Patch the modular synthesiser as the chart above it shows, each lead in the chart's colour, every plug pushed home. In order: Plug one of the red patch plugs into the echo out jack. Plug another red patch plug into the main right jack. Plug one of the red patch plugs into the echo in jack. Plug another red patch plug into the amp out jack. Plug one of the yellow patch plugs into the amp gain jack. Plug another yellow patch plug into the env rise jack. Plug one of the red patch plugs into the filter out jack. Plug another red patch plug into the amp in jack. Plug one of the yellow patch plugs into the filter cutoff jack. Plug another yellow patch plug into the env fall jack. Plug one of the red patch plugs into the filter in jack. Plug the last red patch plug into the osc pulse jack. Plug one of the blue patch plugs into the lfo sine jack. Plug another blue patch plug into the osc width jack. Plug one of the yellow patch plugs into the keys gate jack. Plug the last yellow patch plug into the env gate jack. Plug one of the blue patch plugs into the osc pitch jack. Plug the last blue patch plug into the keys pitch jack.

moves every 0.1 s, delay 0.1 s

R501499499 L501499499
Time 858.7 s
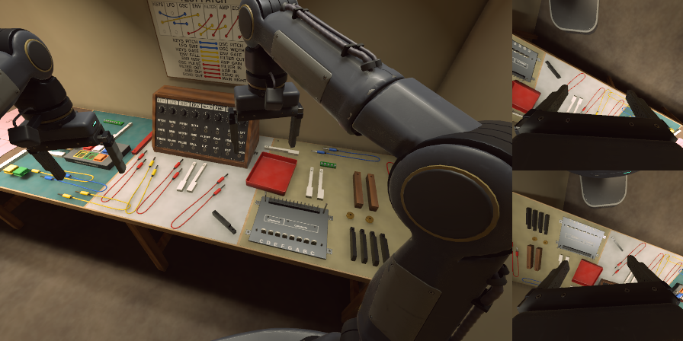C544 R508576347500600500401500483110e547534281 L416585336500600500402500483110e422537258 E490544

E508499
E525495
E541492
E541492
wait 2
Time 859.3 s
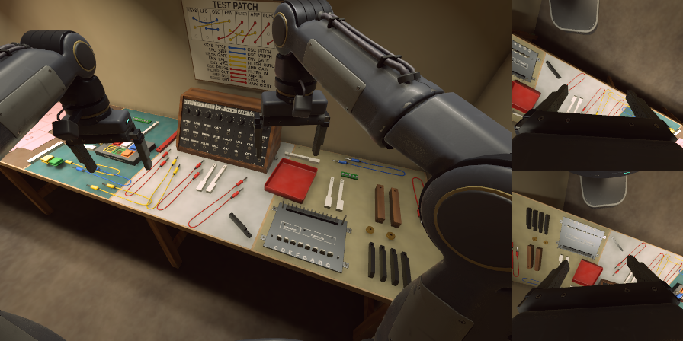C543 R523576345500600500400500495110e553534275 L431585345500600500400500495110e426538268 E497542

hold
hold
hold
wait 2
R500498499 L500498499
R500492499e500492500 L500491499e500492501
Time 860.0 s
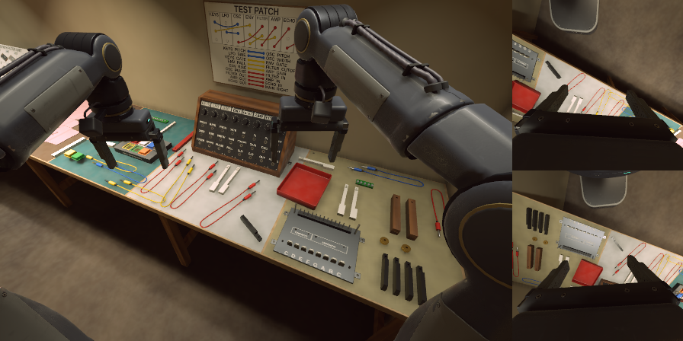C542 R528576344500600500400500500110e556534272 L436585349500600500400500500110e428538271 E500542

R500483499e500483500 L500483499e500483500
R501476498e500477500 L501476498e500477500
R501476498e499478501 L501476498e500478501
R501478499e500478500 L501478499e500478501
R500486499e500483500 L500485499e500483501
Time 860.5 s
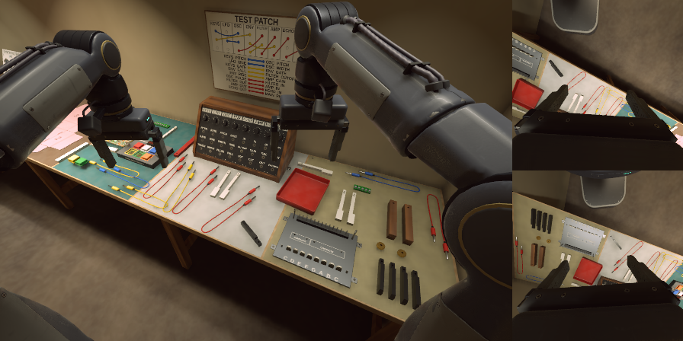C542 R528575344500600500400500500110e555535272 L436585348500600500400500500110e428539271 E500542

R500494499
hold
hold
hold
hold
L501499499 B500501499
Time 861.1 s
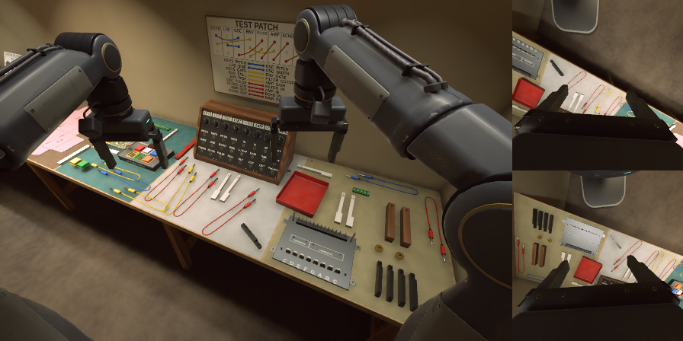C542 R528576344500600500400500500110e556534272 L436585348500600500400500500110e428538271 E500542

B503505497
B507512493
B512520488
B516528482
B520535479
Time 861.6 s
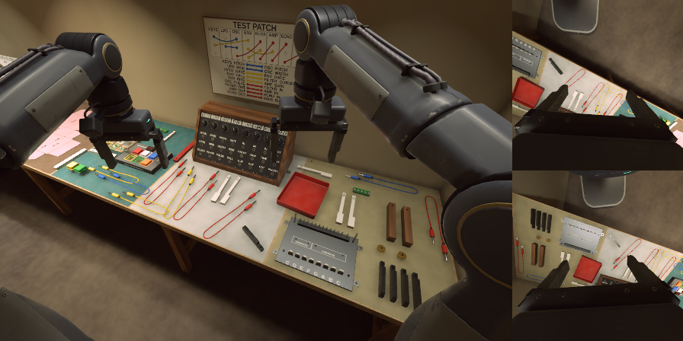C542 R528576344500600500400500500110e556534272 L436585349500600500400500500110e429538271 E500542

B524541475
B528547471
B531552467
B534556465
B536559464
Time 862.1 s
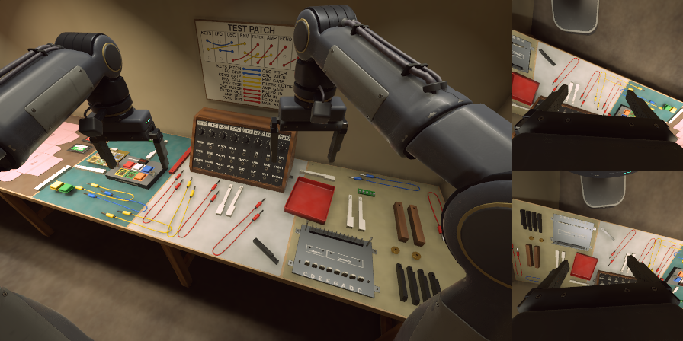C542 R528576344500600500400500500110e558534272 L436585349500600500400500500110e431538269 E500542

B537560462
B537561461
B538563460
B537562461
B537561462
